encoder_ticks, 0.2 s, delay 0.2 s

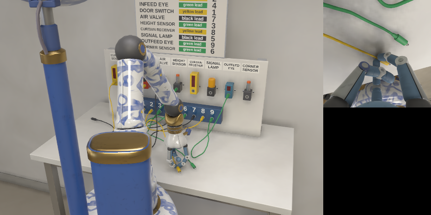R joints -10 22 -38 134 15 34 119, 330 -141 14, -10 -3 -99, -92 -37 11, 15, tips 0 28 103, 10 4 144, -7 2 142. Torso joints 510. Base. Camera -794 -107 781, 91 2 -41, 1 -100 -2
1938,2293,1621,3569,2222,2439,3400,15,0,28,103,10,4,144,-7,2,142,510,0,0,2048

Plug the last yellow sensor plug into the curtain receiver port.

1938,2293,1620,3569,2222,2439,3400,13,0,28,102,-7,-1,133,8,-4,132,510,0,0,2048
